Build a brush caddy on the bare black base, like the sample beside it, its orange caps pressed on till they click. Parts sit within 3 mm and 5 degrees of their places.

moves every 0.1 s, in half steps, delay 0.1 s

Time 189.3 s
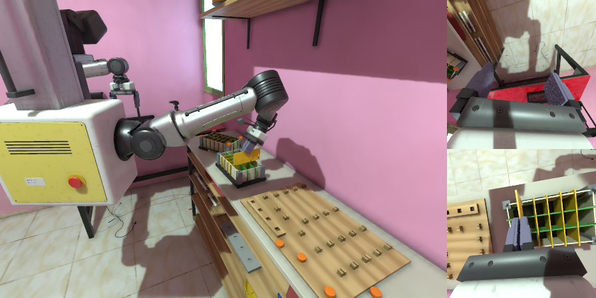C524 R525601466449582474455500589002e533525408 L383557500500600500400500499094e304523480

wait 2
R498502499
R499506497501500503500
R499510497
R498510499
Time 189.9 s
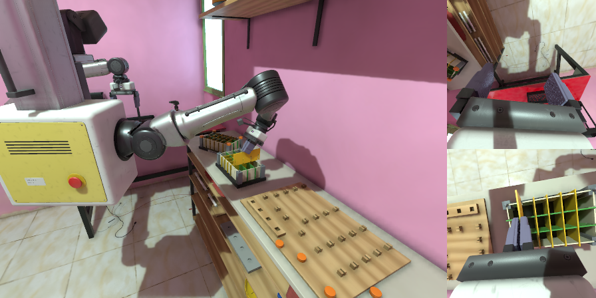C524 R524602466448582475455499589002e534526407 L383557500500600500400500499094e304523480

R500510500
R500512500
R500512500
R500512500
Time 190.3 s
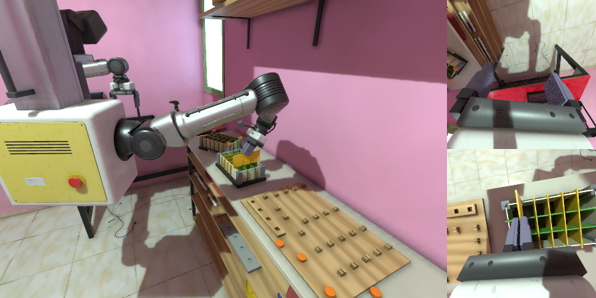C524 R524604466448582475455499589002e534527408 L383557500500600500400500499094e304523480

R500510500
R500512500
R500512500
R500512500
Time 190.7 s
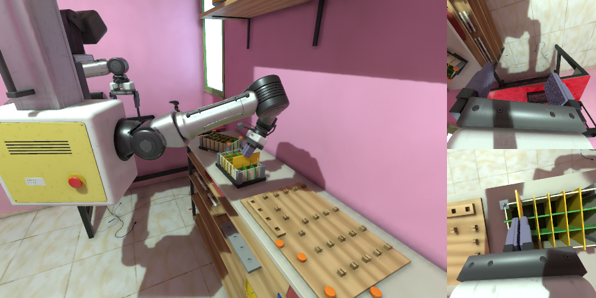C524 R524607466448581475455499589002e535529408 L383557500500600500400500499094e304523480

R500510500
R500510500
R500512500
R500512500
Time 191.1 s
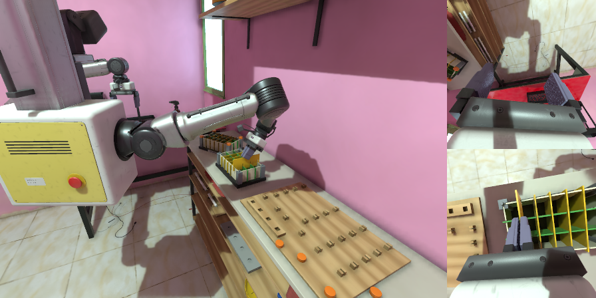C524 R524609466448582475455499589002e535531408 L383557500500600500400500499094e304523480

R500512500
R500510500
R500510500
R500512500
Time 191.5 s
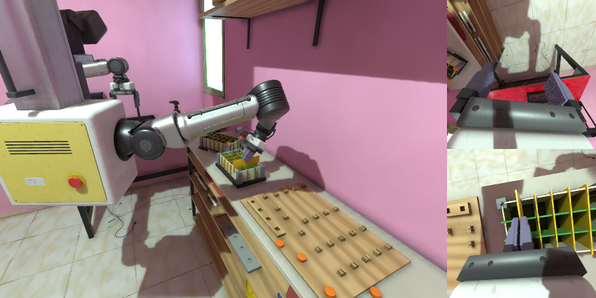C524 R524611466448581475455499589002e536532408 L383557500500600500400500499094e304523480

R500512500
R500512500
R500512500
R500512500
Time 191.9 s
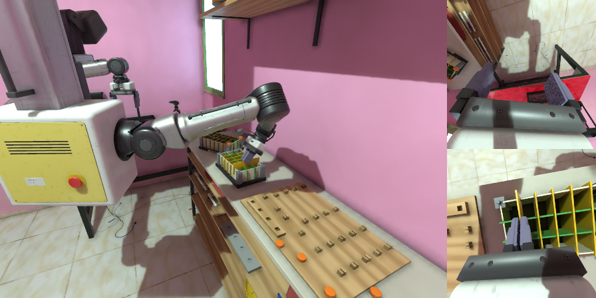C524 R524613466448582475455499589002e536534409 L383557500500600500400500499094e304523480

R500510500
R500510500
R500512500
R500512500e500504506
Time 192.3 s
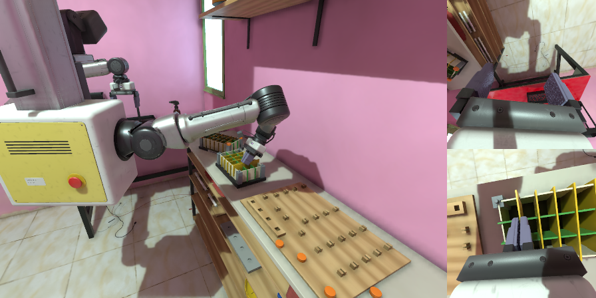C524 R524616466448581475455499589002e537536409 L383557500500600500400500499094e304523480

R500512500
R500510500
R500510500
R500512500
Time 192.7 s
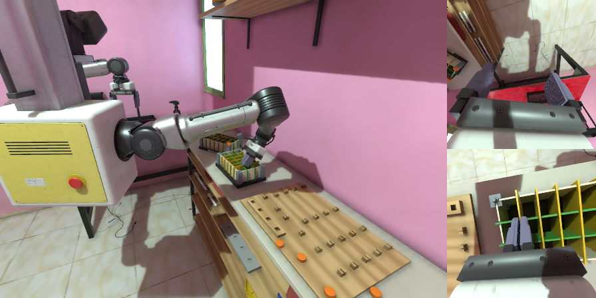C524 R524618466448582475455499589002e537537410 L382556500500600500400500499094e304523480

hold
hold
R500500500
hold
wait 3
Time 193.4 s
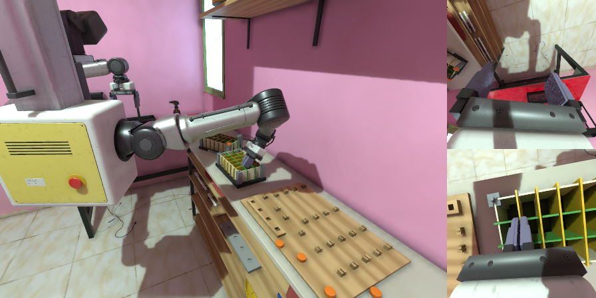C524 R524619466448582475455499589002e537538410 L383557500500600500400500499094e304523480

hold
R500500500500500500512
hold
hold
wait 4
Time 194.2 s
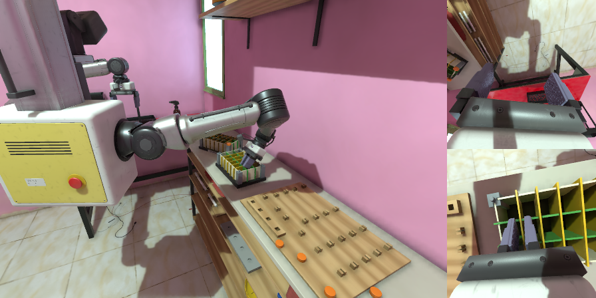C524 R524619466448582475455499589014e537538410 L383557500500600500400500499094e304523480

hold
hold
hold
R500482500
R500460500
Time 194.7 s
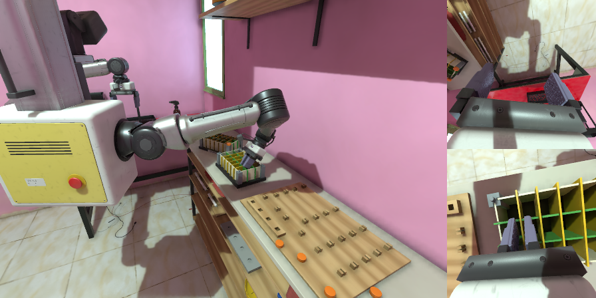C524 R524619466448581475455499589014e537538410 L383557500500600500400500499094e304523480

R503434499
R505424493500498500528
R515436474501492498500
R527460450502484494500
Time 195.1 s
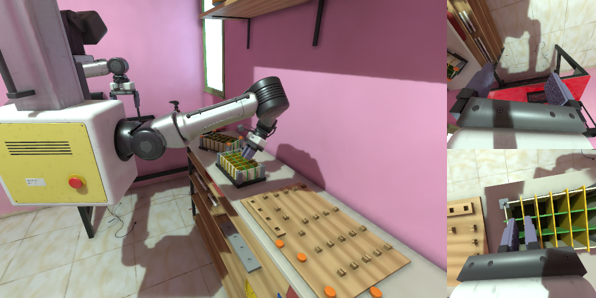C524 R525606465448582474454499589014e535529408 L383556500500600500400500499094e304523480

R540484423504476491500
R551496406506470490500e478448459
R556500398506466490500e477450456
R556500398506466490500e477456454
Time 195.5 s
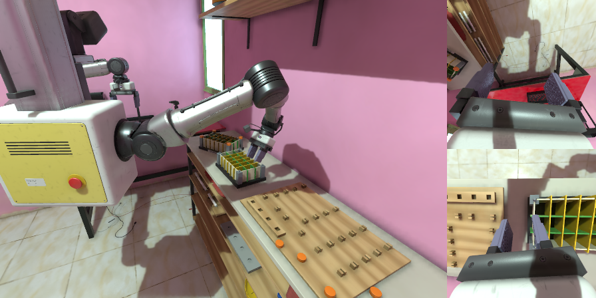C524 R533603449459586469439499579042e531519401 L383557500500600500400500499094e304523480

R556500398508466490500e477462450
R556502398510466491500e477468450
R556500398510468491500
R556500398510468491500
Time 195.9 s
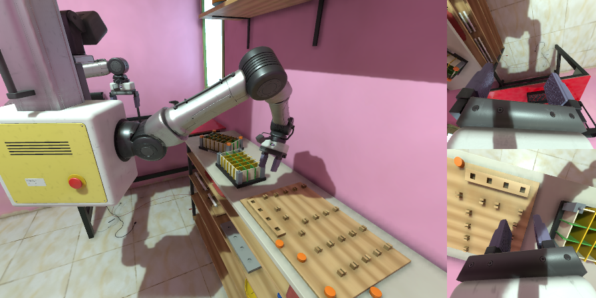C524 R545603428472590467422499563042e526511390 L382557500500600500400500499094e304523480

R557500400510468491500
R557500402509466493500
R555500401511466494500
R556500400511466494500
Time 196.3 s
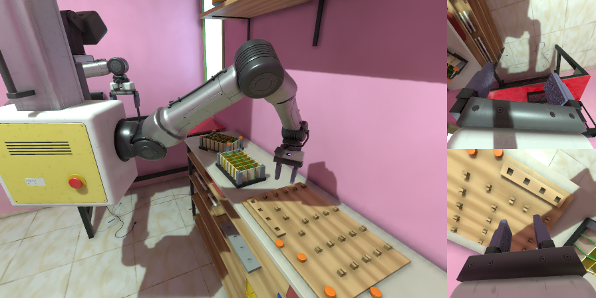C524 R558603405485594470408499540042e521507375 L383556500500600500400500499094e304523480

R556500400511468494500
R556500400510468496500
R554500403512468496500e482514439
R555500401512466496500
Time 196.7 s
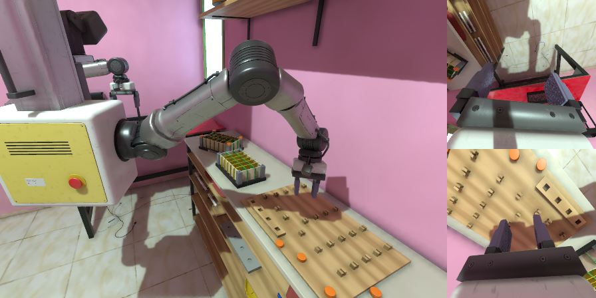C524 R569603385495597476402499518042e517509361 L383556500500600500400500499094e304523480

R555498401513466499500
R555500401513466499500
R553500401513468499500
R552500402511466500500
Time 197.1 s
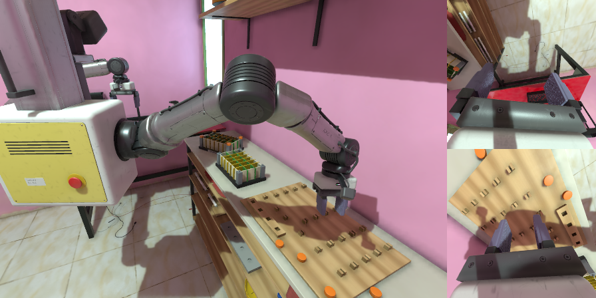C524 R581603364500599485400499495042e513518348 L383557500500600500400500499094e304523480

R552498402513466501500
R554498403513466501500
R553500401512468503500
R550502408512468503500
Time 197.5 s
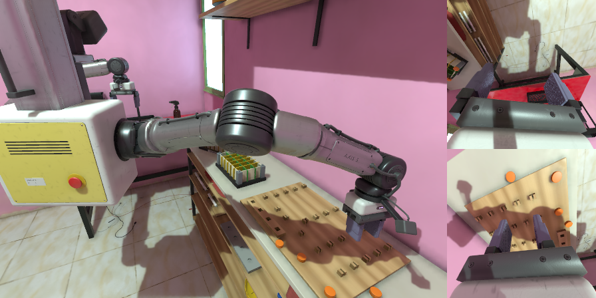C524 R591603344501600494404499472042e514532339 L382557500500600500400500499094e304523480

R541514426510474502500
R531532445506480502500
R518558471502488501500e528556516
R509576489
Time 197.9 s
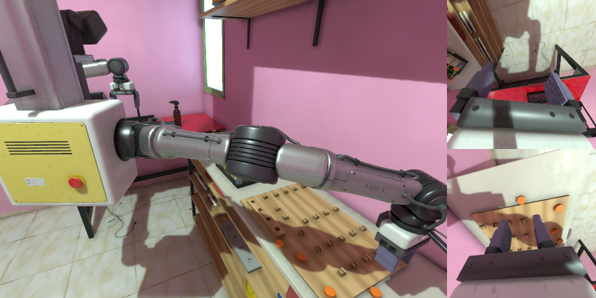C524 R598608332500600499409500458042e517543340 L383557500500600500400500499094e304523480

R503580499
R502572501
R501552503
R501530503500500500500
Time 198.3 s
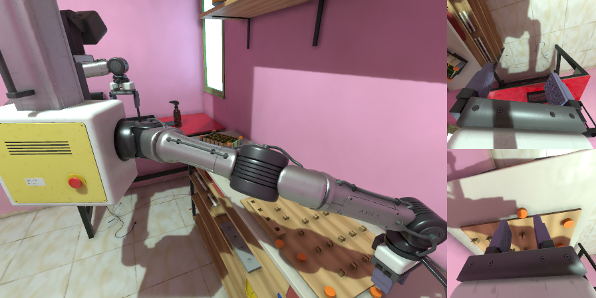C524 R598623331500600500409500458042e520553341 L382557500500600500400500499094e304523480

R500512500
hold
hold
hold
R500516500
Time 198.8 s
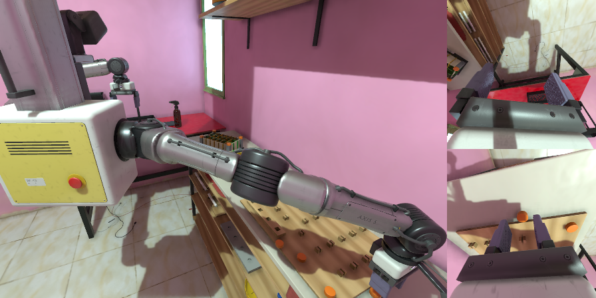C524 R598626331500600500409500457042e521556342 L383557500500600500400500499094e304523480

R499532502
R499544502
R500546500
R500538500
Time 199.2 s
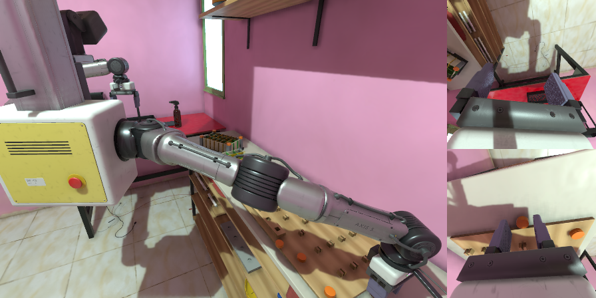C524 R598634331500600500409500458042e521562343 L382557500500600500400500499094e304523480

R500526500
R500512500500500500500
hold
hold
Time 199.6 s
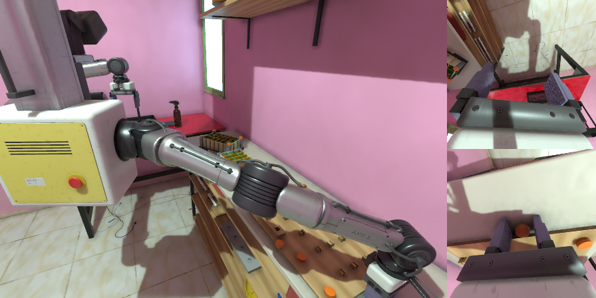C524 R598637331500600500409500458042e522565344 L383557500500600500400500499094e304523480

R500500500500500500460
R500500500500500500460
R500500500500500500460
hold
R500500500500500500460
hold
R500500500
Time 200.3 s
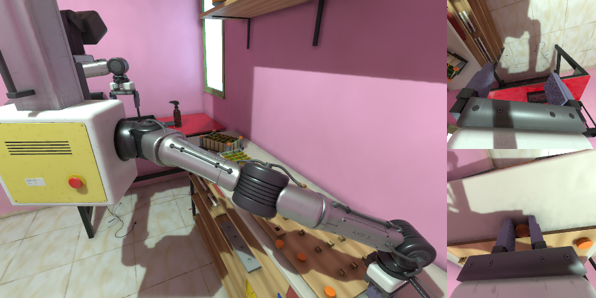C524 R598637331500600500409500458024e522565344 L383557500500600500400500499094e304523480

hold
hold
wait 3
R500482500e501482498
R500460500e500462496
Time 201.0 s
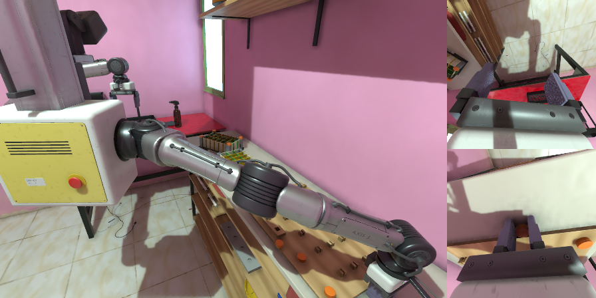C524 R598636331500600500409500458024e522564343 L382557500500600500400500499094e304523480

R500434500e493448491
R500416500
R500404500
R499402504
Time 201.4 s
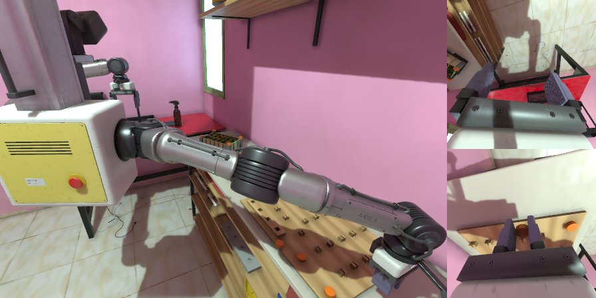C524 R598620331500600500409500458024e520552341 L383557500500600500400500499094e304523480

R490412524
R480428550e480424492
R468460580
R462486599
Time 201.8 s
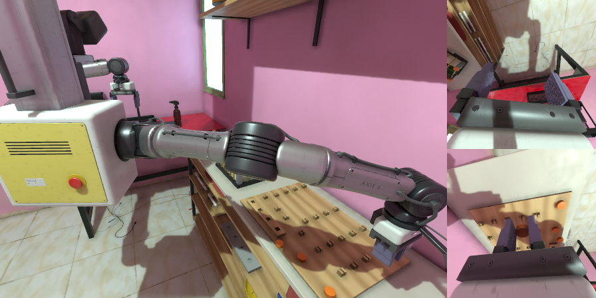C524 R595605340500600499409500458024e516537339 L383557500500600500400500499094e304523480

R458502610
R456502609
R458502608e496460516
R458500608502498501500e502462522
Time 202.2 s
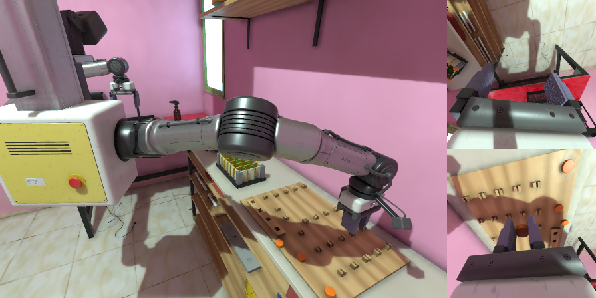C524 R586605362500600499409500458024e513528341 L382557500500600500400500499094e304523480

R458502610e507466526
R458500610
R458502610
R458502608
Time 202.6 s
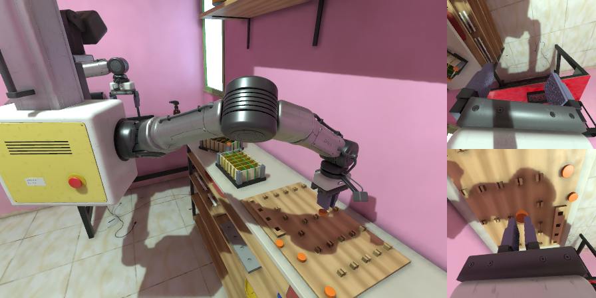C524 R577605385500600500410500457004e515522347 L382557500500600500400500499094e304523480

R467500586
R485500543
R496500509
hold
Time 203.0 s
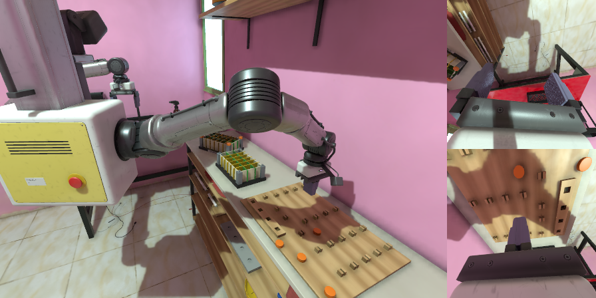C524 R573606396500600500410500457000e517520351 L383556500500600500400500499094e304523480

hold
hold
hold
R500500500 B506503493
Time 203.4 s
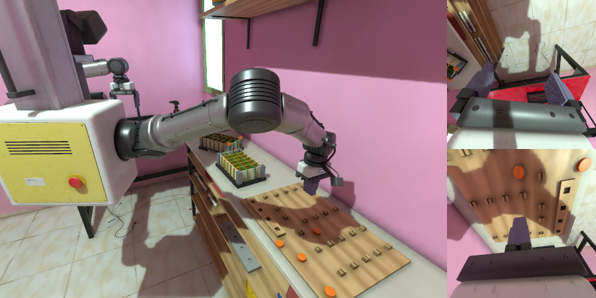C524 R573605396500600500410500457000e517520351 L383556500500600500400500499094e304523480

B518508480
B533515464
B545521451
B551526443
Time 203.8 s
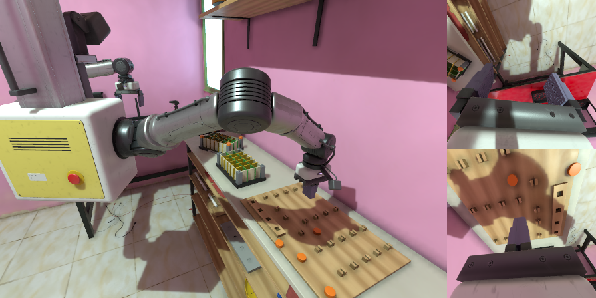C524 R568605391500600500406500465000e508520351 L387557511500600500400500507094e307523498

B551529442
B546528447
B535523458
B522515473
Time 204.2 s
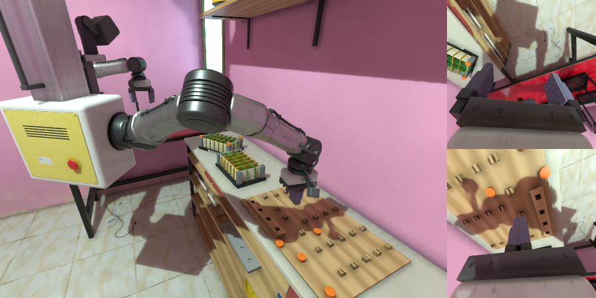C524 R556606384500600500402500478000e494520352 L394556528500600500402500521094e312523523

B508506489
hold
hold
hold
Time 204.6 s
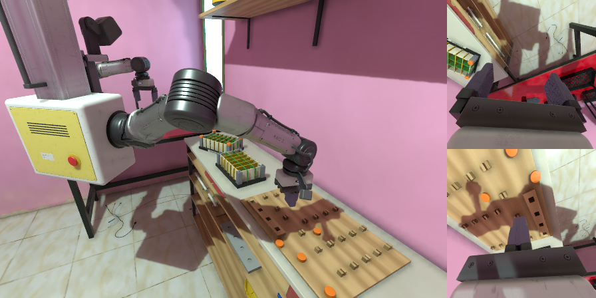C524 R553605381500600500402500481000e488520352 L396557530500600500403500524094e315523532

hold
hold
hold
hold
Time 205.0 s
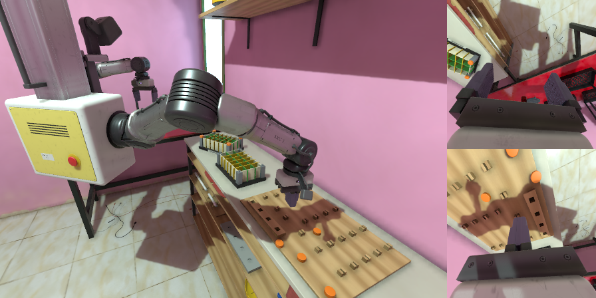C524 R553606382500600500402500481000e488520352 L396556531500600500403500524094e315523532

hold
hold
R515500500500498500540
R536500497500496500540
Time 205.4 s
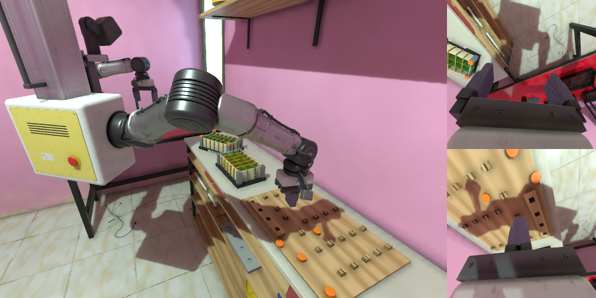C524 R554606382500600500402500481000e488521353 L396557531500600500403500524094e315523532

R566500496500494500540
R588502497500492500540
R596510498500490500540
R589522499500490500535
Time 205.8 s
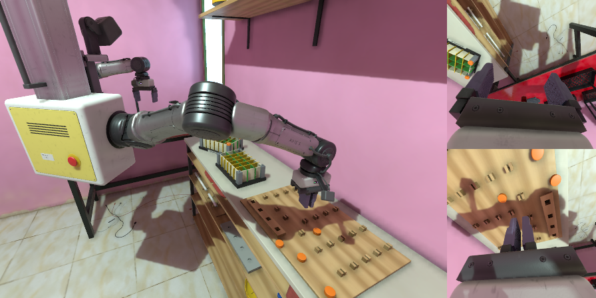C524 R570606381499600500403499475016e498529358 L396557531500600500403500524094e315523532

R561546499
R530568499
R507572499
R500562500
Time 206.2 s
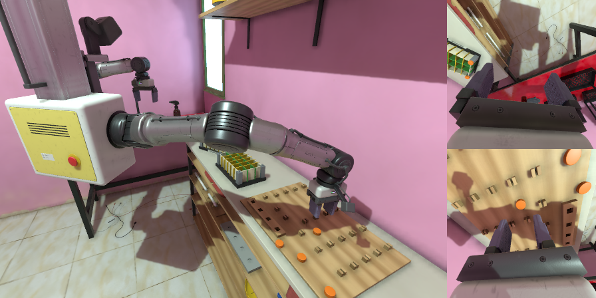C524 R578616381499600500404499473042e505537363 L396556531500600500403500524094e315523532

R500544500
R503528499
R501512498
hold
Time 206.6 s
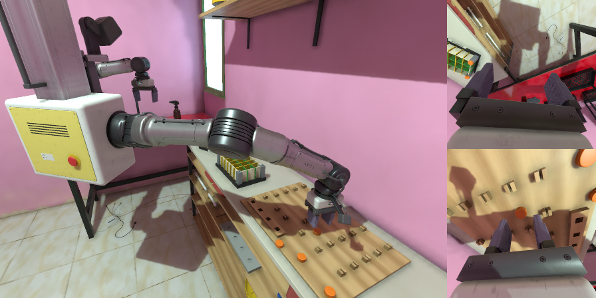C524 R578624381499600500404499473042e507542364 L396556531500600500403500524094e315523532

hold
hold
R502514501498498499500
R502530501
R502542501
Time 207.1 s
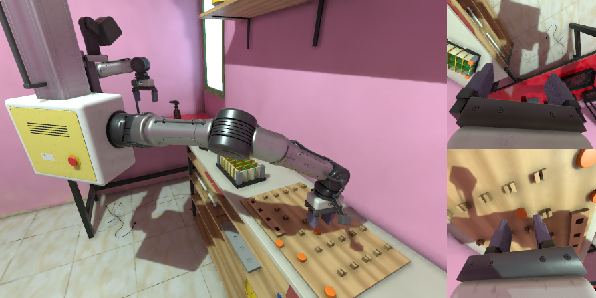C524 R578625381500600500404500473042e507542364 L396557531500600500403500524094e315523532

R500542500
R500536500
R500524500
R500512500
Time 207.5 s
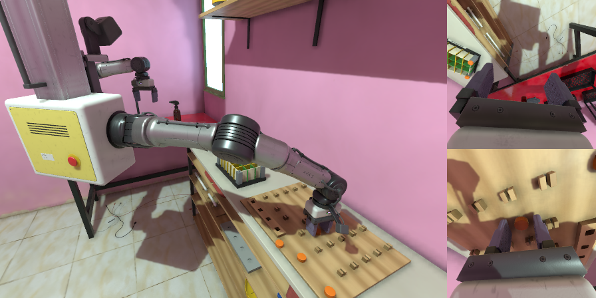C524 R579633381500600499404500472042e509546366 L396557531500600500403500524094e315523532

R500504500
hold
R500500500501500498460
R500500500501500498460
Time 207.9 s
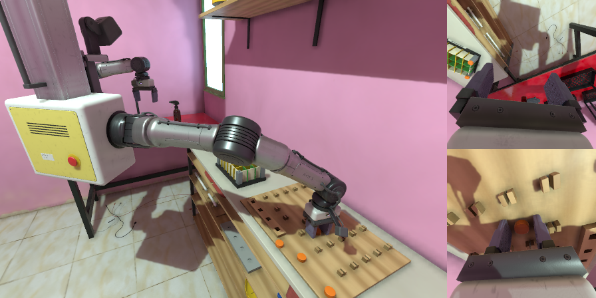C524 R579635381500600499404500472042e510547367 L396557531500600500403500524094e315523532

R500500500500500500460
hold
R500500500500500500467
hold
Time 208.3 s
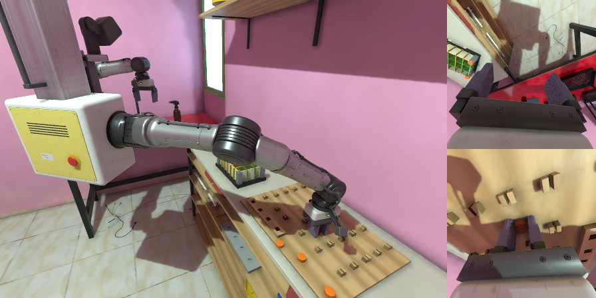C524 R579635381500600500404500472024e510547367 L396557531500600500403500524094e315523532

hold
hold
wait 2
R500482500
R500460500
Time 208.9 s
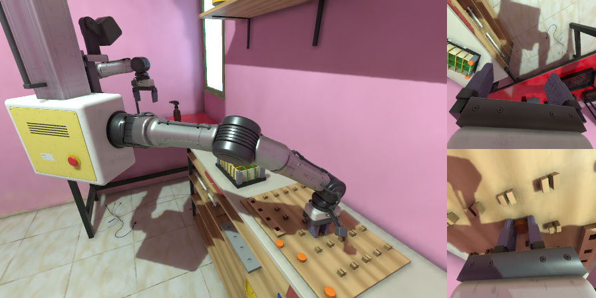C524 R579635381500600500404500472024e510547367 L396557531500600500403500524094e315523532

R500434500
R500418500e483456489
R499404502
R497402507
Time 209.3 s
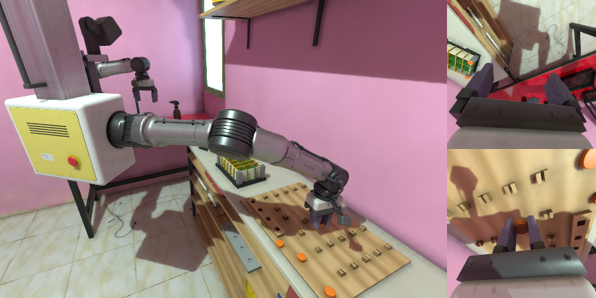C524 R578621381501600499404500472024e506538364 L396557531500600500403500524094e315523532

R487420533
R473446562
R460474588499502502500
R454490602502504501500
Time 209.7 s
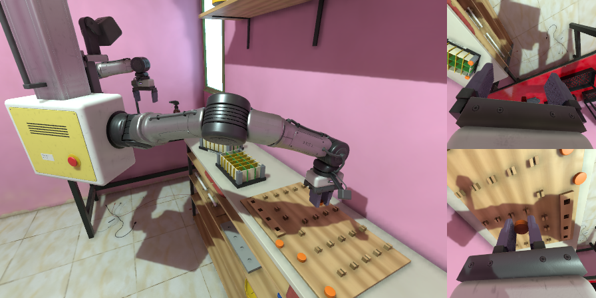C524 R576607387501600499404501472024e503532363 L396557531500600500403500524094e315523532

R455500607502504501500
R453502606502504501500
R453502606500504500500
R453500606500504500500
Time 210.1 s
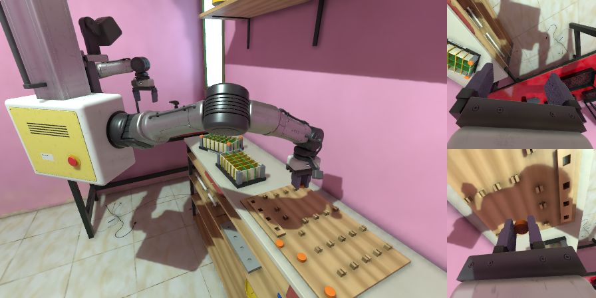C524 R565606411501600500403500475024e505527367 L396557531500600500403500524094e315523532

R455502607500504500500
R455502607502504501500
R455500607502504501500
R453500606
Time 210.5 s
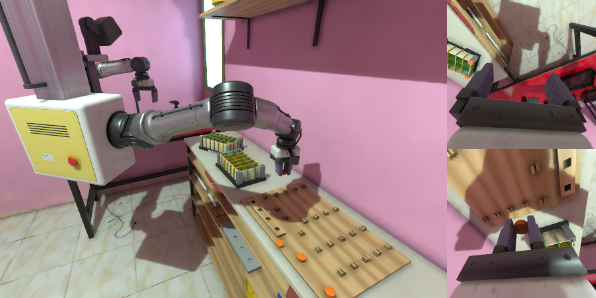C524 R556606433501600500402501478024e509529374 L396557531500600500403500524094e315523532

R453502606499504502500
R453502606
R456500605500504500500
R453500606
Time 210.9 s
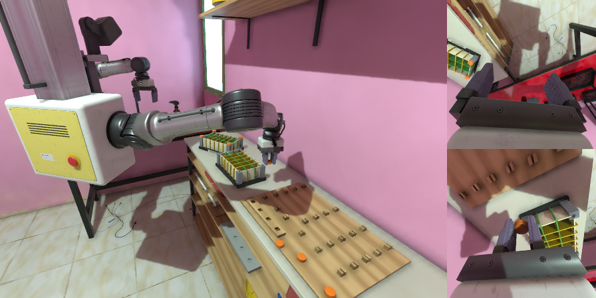C524 R546606454500600499402500480024e516536384 L396557531500600500403500524094e315523532

R453502606502504501500
R453502606502504501500
R455502607500504500500
R455500607500504500500
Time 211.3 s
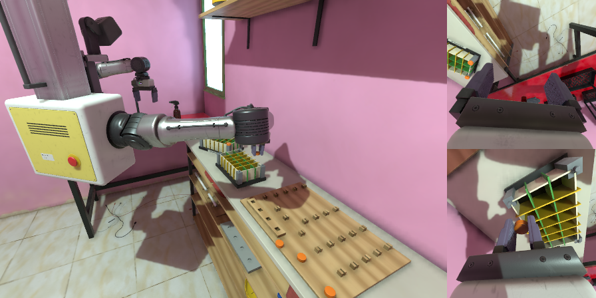C524 R536606476500600500401500483024e523553398 L396557531500600500403500524094e315523532

R452500608500504500500
R453500606500504500500
R454502604501504498500
R458506599501504498500
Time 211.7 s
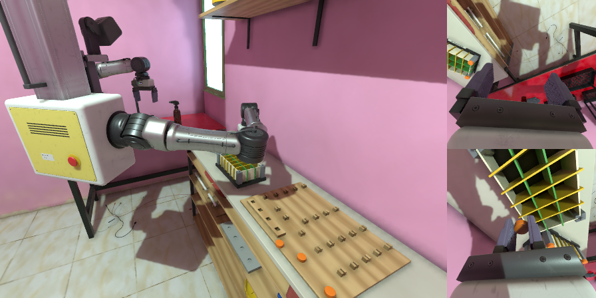C524 R527606498500600499401500486024e524575420 L396557531500600500403500524094e315523532

R467524577
R477538551
R488540523
R498530506
